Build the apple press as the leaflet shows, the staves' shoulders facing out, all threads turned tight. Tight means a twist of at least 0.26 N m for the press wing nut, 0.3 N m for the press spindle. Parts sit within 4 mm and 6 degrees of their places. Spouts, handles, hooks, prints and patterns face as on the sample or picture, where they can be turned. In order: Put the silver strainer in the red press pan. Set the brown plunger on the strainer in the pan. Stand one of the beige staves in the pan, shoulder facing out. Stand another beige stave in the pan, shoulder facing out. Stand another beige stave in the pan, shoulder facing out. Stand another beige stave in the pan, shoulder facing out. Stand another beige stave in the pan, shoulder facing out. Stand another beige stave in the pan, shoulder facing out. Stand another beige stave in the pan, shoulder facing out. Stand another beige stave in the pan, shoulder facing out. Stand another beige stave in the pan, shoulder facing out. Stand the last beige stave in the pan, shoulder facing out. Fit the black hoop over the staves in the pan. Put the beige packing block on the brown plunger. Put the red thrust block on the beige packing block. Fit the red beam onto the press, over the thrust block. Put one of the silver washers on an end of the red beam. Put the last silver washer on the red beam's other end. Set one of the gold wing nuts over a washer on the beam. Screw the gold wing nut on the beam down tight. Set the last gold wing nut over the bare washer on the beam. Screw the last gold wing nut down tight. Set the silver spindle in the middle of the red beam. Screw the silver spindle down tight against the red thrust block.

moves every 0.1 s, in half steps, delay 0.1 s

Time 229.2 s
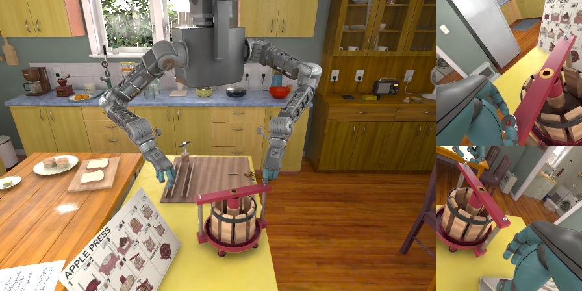C526 R449643466500600500575500434036t515522624i524572626m506572625r490540566e378591553 L545645471490599502528500596011t517472607i518436608m506456564r490458557e604564564

L500506500
hold
L500500500
hold
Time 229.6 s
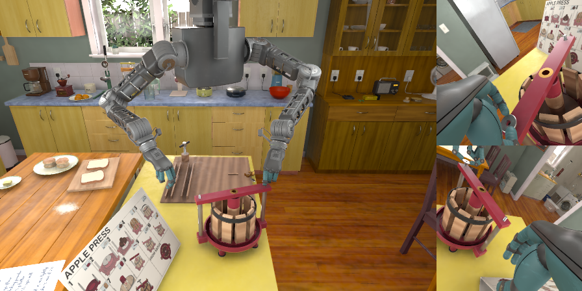C526 R449643466500600500575500434036t515522624i524572626m506572625r490540566e378591553 L545646471488599503528501596011t517472607i518436608m506456564r490458557e603565564

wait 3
L500504500501500498500
L500508500
L500512500
L500514500
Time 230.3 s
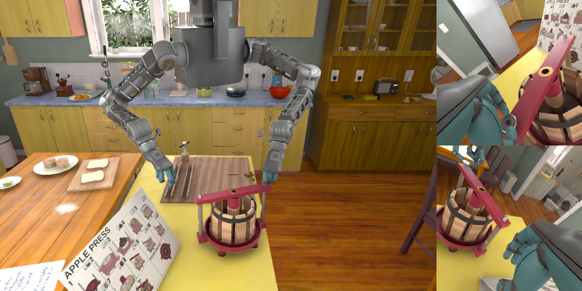C526 R449643466500600500575500434036t515522624i524572626m506572625r490540566e378591553 L545647471489599503528500596011t517472607i518436608m506456564r490458557e603565564

L500514500
L500514500
hold
hold
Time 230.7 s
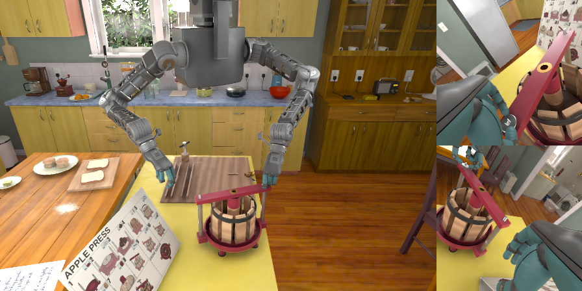C526 R449643466500600500575500434036t515522624i524572626m506572625r490540566e378591553 L545650471489599503528500596011t517472607i518436608m506456564r490458557e602567564

hold
Lt499499499i500502499
Lt499500500i500501500
Lt500502500i500498500
Lt500505500i500495500
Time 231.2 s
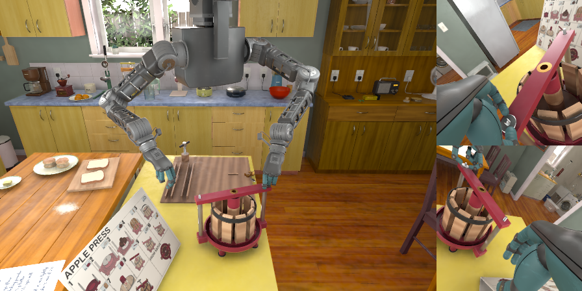C526 R449643466500600500575500434036t515522624i524572626m506572625r490540566e378591553 L545650471489599503528500596011t517472607i518436608m506456564r490458557e602567564

Lt500507500i499492500m500501502r500501502
Lm500501505r500501505
Lm500501507r500501505
Lm500500506r500501506
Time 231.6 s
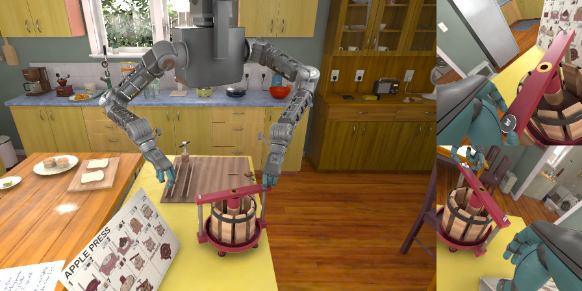C526 R449643466500600500575500434036t515522624i524572626m506572625r490540566e378591553 L545650471489599503528500596022t517479607i517428608m506457568r490459561e602567564

L500496500t500499500m500500504
L500488500t500499499
L500478500m500500502r500500501e507482498
L500468500
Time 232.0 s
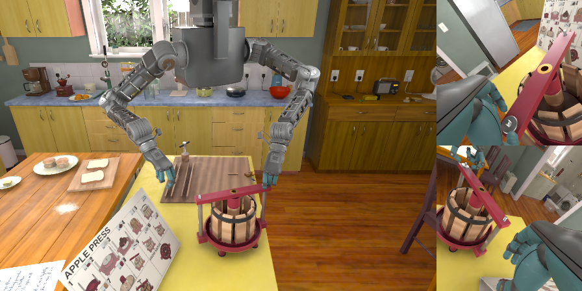C526 R449643466500600500575500434036t515522624i524572626m506572625r490540566e378591553 L545649471489599503528500596021t517479607i517428608m506457573r490460565e602566564

L500466500
L500472500
L500484500
hold
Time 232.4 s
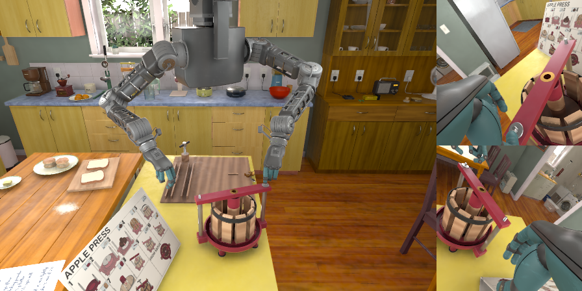C526 R449643466500600500575500434036t515522624i524572626m506572625r490540566e378591553 L545642471489599503528500596021t517478606i517428608m506457574r490460566e604562564

L500498500
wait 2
Lt500501502i500499502
Lt500505509i498492510
Lt501516516i498480516
Lt499527515i499474513
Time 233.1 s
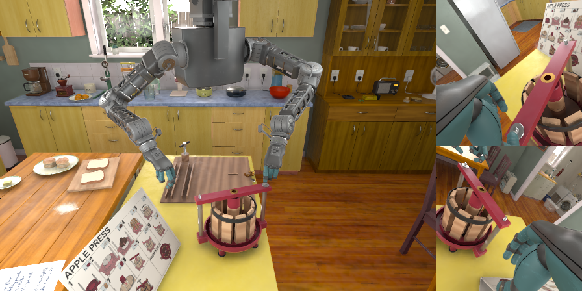C526 R449643466500600500575500434036t515522624i524572626m506572625r490540566e378591553 L545642471489599503528500596024t517480610i516425612m506457574r490460566e604562564

Lt500526507i500481505
Lt498517500i501488499
Lt498507498
hold
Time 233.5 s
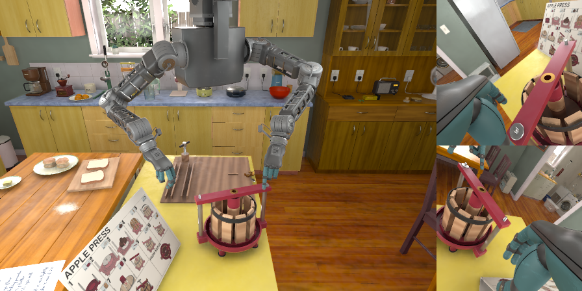C526 R449643466500600500575500434036t515522624i524572626m506572625r490540566e378591553 L545642471489599503528500596067t517510624i515399625m506457574r490460566e604562564

hold
hold
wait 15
L496494505501502502500
L493486517502502507500t500490502i500505502
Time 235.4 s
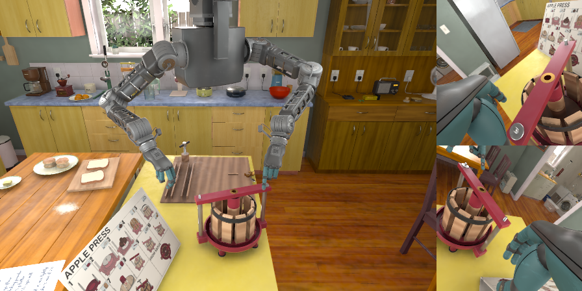C526 R449643466500600500575500434036t515522624i524572626m506572625r490540566e378591553 L545642471489599503528500596071t515512623i515395624m506457574r490460566e604562564

L490484539503504518500t500482502i500512502
L487488563506504529500t500484501i500512501
L484506587506504537500t500489500i500511500e546516564
L482524601507504540500t500489500i500510500
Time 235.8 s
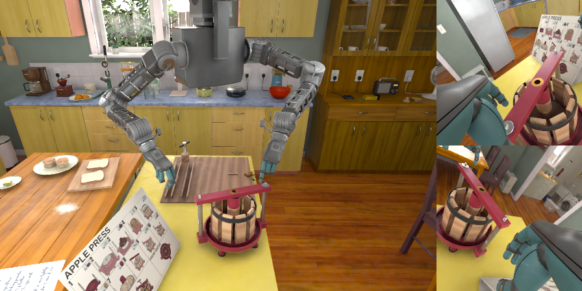C526 R449643466500600500575500434036t515522624i524572626m506572625r490540566e378591553 L542639479477597506530501595050t515496625i515406626m506457574r490460566e610562570

L490544602506500537500t500486500i500511500
L497556595503496532500t500487500i500510500
L505562589503492526500t500496500i500511500
L510564586502490521500t500499500i500505500
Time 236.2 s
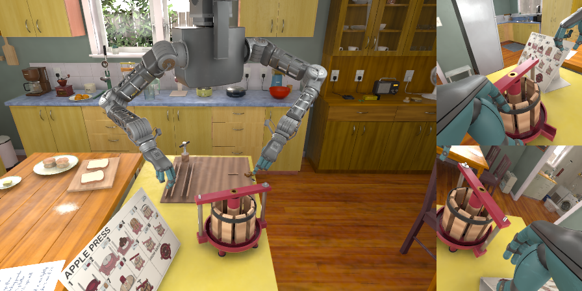C526 R449643466500600500575500434036t515522624i524572626m506572625r490540566e378591553 L539647500452587509529506596029t515482625i515419626m506457574r490460566e617570587

L513566588501488517500t500498500i500506500
L515568588500488513500t500498499i500504499m500500499
L518564587502488509500t501493499i501509499m500500497r500500498
L520562585503488505500t500499500i499501500m500499500r500500501
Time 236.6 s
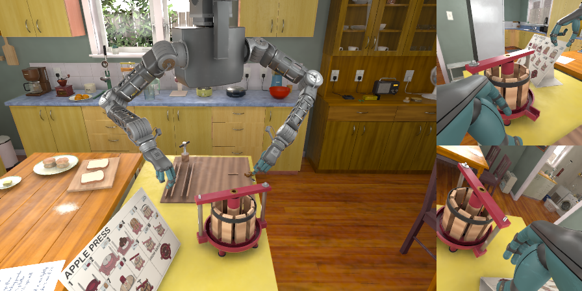C526 R449643466500600500575500434036t515522624i524572626m506572625r490540566e378591553 L542660519440580505520509598022t515479624i515427626m506457574r490460566e619580605

L522560586503488503500m500500501r500500501
L522560588504488499500i499497500
L522560592504488495500
L525558591504488493500
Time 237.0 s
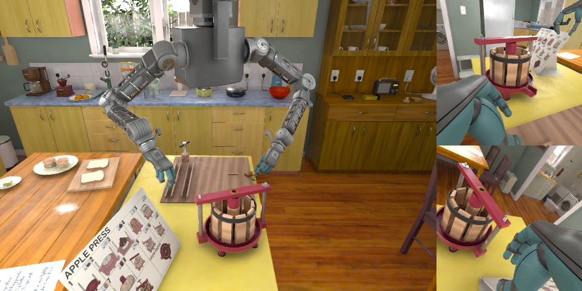C526 R449643466500600500575500434036t515522624i524572626m506572625r490540566e378591553 L546673537438579501510507599020t515478624i515429625m506457574r490460566e617586624

L524558595507490492500
L523556590507492492500
L521554577505496491500
L515552563505496491500
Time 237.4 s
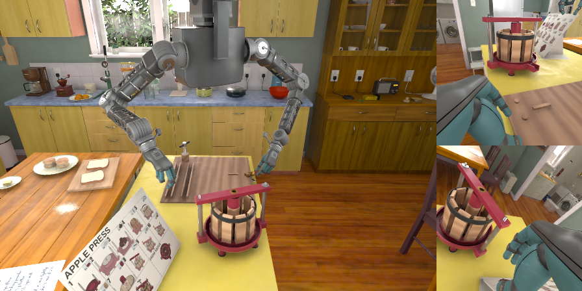C526 R449643466500600500575500434036t515522624i524572626m506572625r490540566e378591553 L552686557443582499503502600020t515478624i515428625m506457574r490460566e612588641

L509540538
L505526518
L500514506501500498500
hold
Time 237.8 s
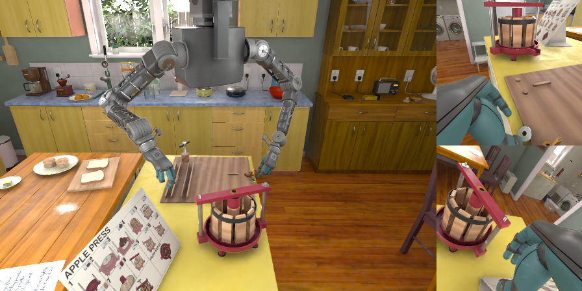C526 R449643466500600500575500434036t515522624i524572626m506572625r490540566e378591553 L554694566446584500501500600020t515478624i515428625m506457574r490460566e606591649

hold
hold
L494508500
L488516498500498500500
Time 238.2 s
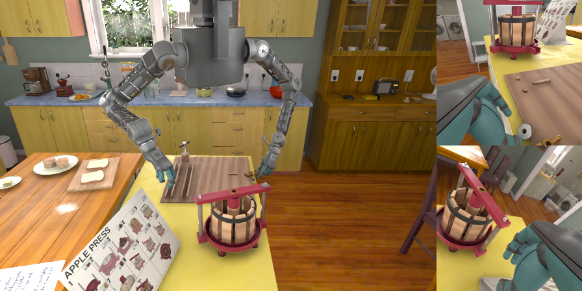C526 R449643466500600500575500434036t515522624i524572626m506572625r490540566e378591553 L554695566447585500501500600020t515478624i515428625m506457574r490460566e606591648

L479526500501498502500
L477532499501498502500
L477530499500498500500
L483524501e480518496
